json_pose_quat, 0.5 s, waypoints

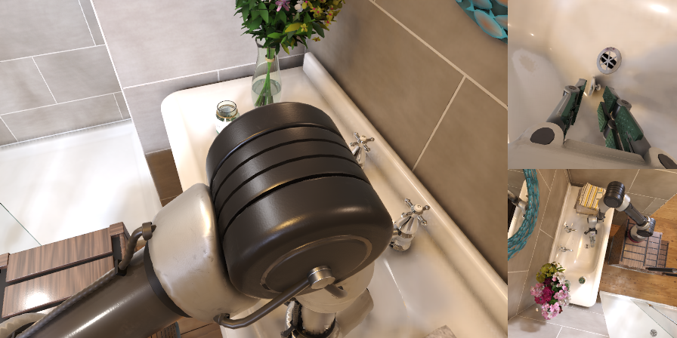R 683 57 762, -15 61 -78, 29 -73 -62, 32. Camera 516 -232 1522, 22 61 -76, 94 -33 1
{"arm": {"position": [0.683, 0.057, 0.762], "rotation": [0.331, -0.929, -0.163, 0.024], "gripper": 0.032}}

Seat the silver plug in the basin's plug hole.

{"arm": {"position": [0.681, 0.061, 0.758], "rotation": [0.341, -0.924, -0.171, 0.021], "gripper": 0.029}}
